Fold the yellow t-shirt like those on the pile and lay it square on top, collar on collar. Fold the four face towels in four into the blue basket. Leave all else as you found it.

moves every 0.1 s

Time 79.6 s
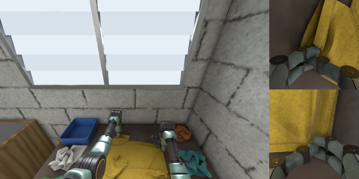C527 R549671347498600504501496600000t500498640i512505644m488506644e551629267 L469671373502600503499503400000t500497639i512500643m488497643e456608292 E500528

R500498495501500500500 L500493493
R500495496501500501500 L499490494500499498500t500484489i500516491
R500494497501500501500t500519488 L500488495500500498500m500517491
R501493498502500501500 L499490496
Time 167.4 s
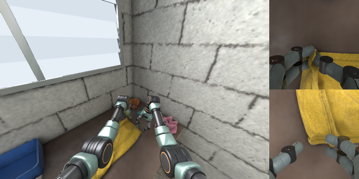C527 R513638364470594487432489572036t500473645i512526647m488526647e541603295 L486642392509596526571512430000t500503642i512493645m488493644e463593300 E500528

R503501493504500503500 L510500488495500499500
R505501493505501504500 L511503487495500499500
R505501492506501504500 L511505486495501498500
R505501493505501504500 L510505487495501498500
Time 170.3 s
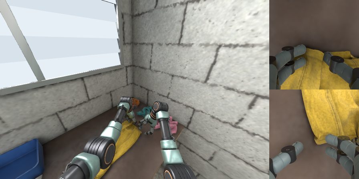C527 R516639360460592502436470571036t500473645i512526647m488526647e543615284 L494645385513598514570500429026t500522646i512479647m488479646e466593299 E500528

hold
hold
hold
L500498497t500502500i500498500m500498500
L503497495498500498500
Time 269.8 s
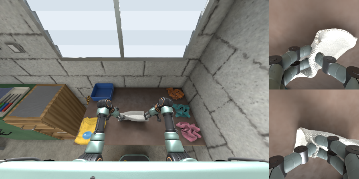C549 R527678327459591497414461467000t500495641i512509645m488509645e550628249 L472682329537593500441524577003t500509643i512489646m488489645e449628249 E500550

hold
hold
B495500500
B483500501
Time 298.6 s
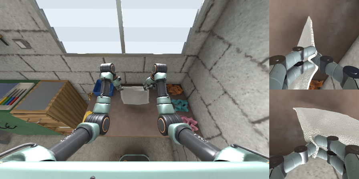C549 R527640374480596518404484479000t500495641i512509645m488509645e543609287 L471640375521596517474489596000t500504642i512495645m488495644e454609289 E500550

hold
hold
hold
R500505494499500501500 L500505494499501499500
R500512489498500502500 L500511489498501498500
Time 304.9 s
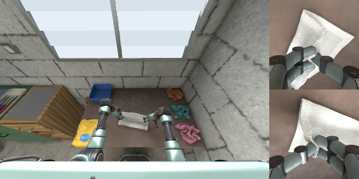C549 R526691325460591510410463478000t500495641i512509645m488509645e550629238 L471687332534594499477509597000t500504642i512495645m488495644e449628252 E500550

hold
R500499500 L500499500
hold
hold
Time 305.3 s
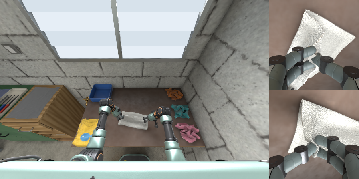C549 R526691325460591511410463478000t500495641i512509645m488509645e550629240 L471687333534594499477509597000t500504642i512495645m488495644e449628254 E500550

hold
hold
hold
hold
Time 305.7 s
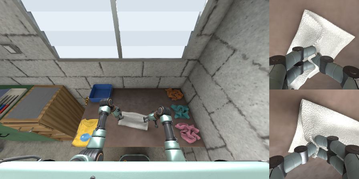C549 R526690325460591511410463478000t500495641i512509645m488509645e550629240 L471687333534594499477509597000t500504642i512495645m488495644e449628254 E500550

hold
hold
hold
hold
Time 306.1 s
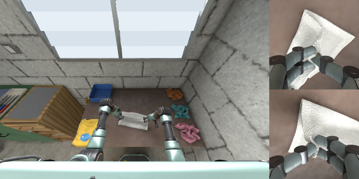C549 R526691325460591511410463478000t500495641i512509645m488509645e550629240 L471687333534594499477509597000t500504642i512495645m488495644e449628254 E500550

R500502503 L500503506497501504500
R500505508500501499500 L500507514493503507500
R500507512 L501509519491503509500
R500508512499501498500 L501509519491503510500
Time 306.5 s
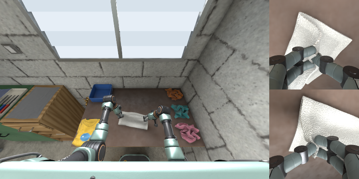C549 R526693329461591511409463479000t500495641i512509645m488509645e550629243 L471690338526596491479515597000t500504642i512495644m488495644e451624264 E500550

R500507511499501498500 L501509518491503510500
R499506509499502498500 L501508517493504508500
R500507509499502498500 L501509515497503506500
R501509508498501498500 L501511513501502503500
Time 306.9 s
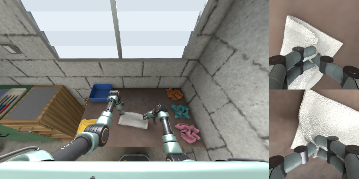C549 R526696332463593510408466482000t500495641i512509645m488509645e549628248 L471694345514597480482522596000t500504642i512495644m488495644e453616279 E500550

R501510509497501497500 L501512512503501502500
R501510508496501497500 L502512513504501501500m500518491
R501509509496501497500 L502513514504502501500
R502508508497501497500 L502512513504502501500
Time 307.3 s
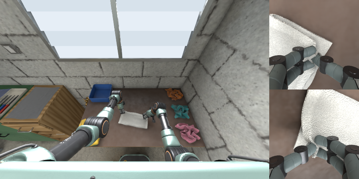C549 R527701337467594505406468484000t500495641i512509645m488509645e549627256 L472700351512598484483518597000t500504642i512495644m488495644e454610288 E500550

R501505505498501498500 L501507508
hold
hold
hold
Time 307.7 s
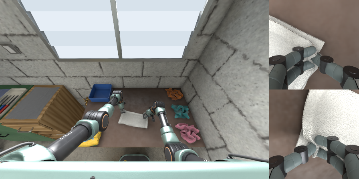C549 R527702338469595504406470486000t500495641i512509645m488509645e549626258 L472702353511598486484516597000t500504642i512495644m488495644e453606292 E500550

hold
hold
hold
R501499501 L499498499
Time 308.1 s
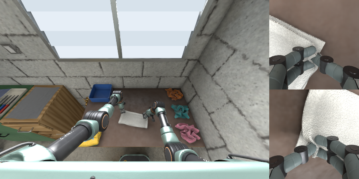C549 R527702338469595504406470486000t500495641i512509645m488509645e549626259 L472702353511598486484516597000t500504642i512495644m488495644e454606292 E500550

L499498499
hold
hold
hold
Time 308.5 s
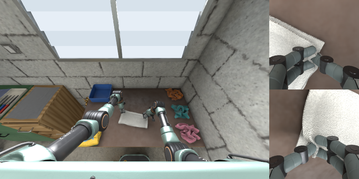C549 R527702338469595504406470486000t500495641i512509645m488509645e549626259 L472702353511598486484516597000t500504642i512495644m488495644e453606292 E500550

R500502499 L500501499
R500504499 L499503500
R500505500 L499503500
R500504500 L499502499e499482516
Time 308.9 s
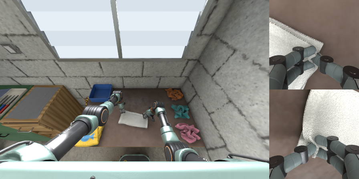C549 R527704338469595504406470486000t500495641i512509645m488509645e550626259 L472704354511598486484516597000t500504642i512495644m488495644e453601297 E500550

R500502499 Le500488510
L499498498
R500499498
hold
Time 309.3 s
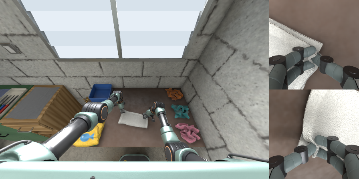C549 R527704338469595504406470486000t500495641i512509645m488509645e550626260 L472704354511598486484516597000t500504642i512495644m488495644e453598299 E500550

hold
hold
hold
Rt500518489i500482491m500482491 Lt500480487i500516491m500515492e500503497
R502498499t500504498i500494497m500494497 L499497498t500493496i500504497m500503498
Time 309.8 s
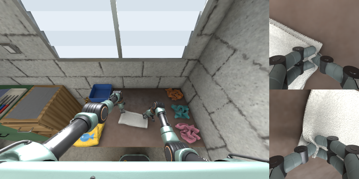C549 R528704338469595504406470486000t500495641i512509645m488509645e550626259 L472704354511598486484516597000t500504642i512495644m488495644e453599299 E500550

Rt500488503i500508501m500508501 L499497498501500501500t500510502i500490501m500490502
R503498499t500482504i500513501m500513501 Lt500517503i500485502m500485503e500501498
R502498499t500480504i500514501m500514501 Lt500519504i500484503m500484503
R502498499t500488502i500509501m500510501 Lt500512502m500490501
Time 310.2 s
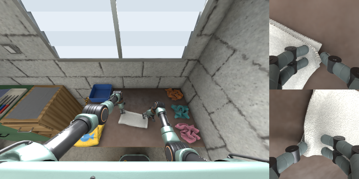C549 R528704338469595504406470486025t500478645i512521646m488521646e550626260 L472704354510599487484515598022t500520645i512481646m488481647e453600298 E500550

R502498499t500496501m500504501 L499498498t500504501i500496501m500496501
R502498499 Lm500500499
Rm500499500 L499498498t500499500m500501500
Li500501500
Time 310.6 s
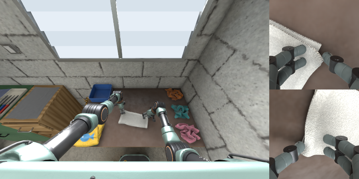C549 R529704338469595504406470486029t500476646i512522646m488523647e551626259 L471704354510599487484514598025t500522646i512479647m488480646e453600298 E500550

hold
hold
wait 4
R502491499t500498500i500502500m500502500 L499491499t500503500i500497500m500497500
R503483498 L498484500t500501500i500499500m500499500
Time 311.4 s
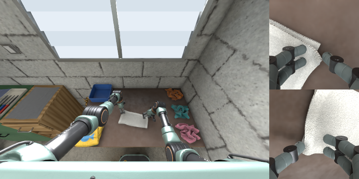C549 R530702338469595504406470486030t500476646i512523646m488523646e551626259 L471702355510599487484515598027t500523646i512479647m488479647e453602296 E500550

R504482497500501499500t500497500i500503500m500504500 L496483497500495500500t500505500i500494500m500494500
R504486496499502498500 L494485494500488501500
R505488497498503497500t500498500i500502500m500502500 L492487492500483501500
R505488497498503497500 L491487491500481501500
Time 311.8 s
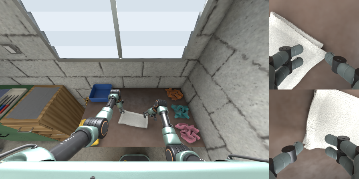C549 R532696337472596503404472489036t500473646i512526646m488526646e550627257 L469697353511599489467514593035t500526646i512474647m488474647e453612286 E500550

R504489497498503498500 L491488492501482501500
R504489497498503498500 L492488492501482502500
R505489497499503498500 L492488492500482502500
R505488496499503497500 L492488492500482501500
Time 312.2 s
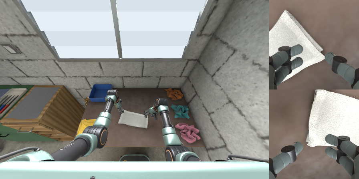C549 R533692336475597502403475494036t500473646i512526646m488526646e550627256 L465692350512599492443513581036t500527646i512474647m488474647e452618277 E500550

R505489496498503497500 L492488492500482501500
R504488497498503498500 L492488492500482502500
R504488498498503498500 L492488492500482502500
R505488497499503497500 L492489492500482501500
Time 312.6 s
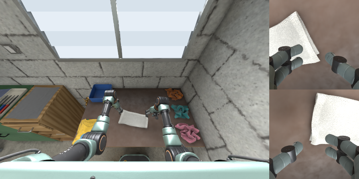C549 R536688335478598500402478499036t500473646i512526646m488526646e550627255 L462687347511599496424511564036t500527646i512474647m488474647e451621271 E500550

R504492498499502498500 L494491494500487501500
R501496498
hold
hold
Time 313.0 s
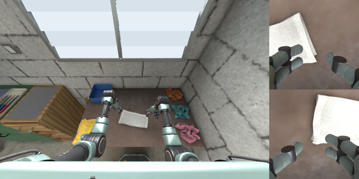C549 R536686335480598500402480500036t500473646i512526646m488526646e549627255 L461686347511599497419511557036t500527646i512474647m488474647e450622269 E500550

hold
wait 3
L500500499
hold
hold
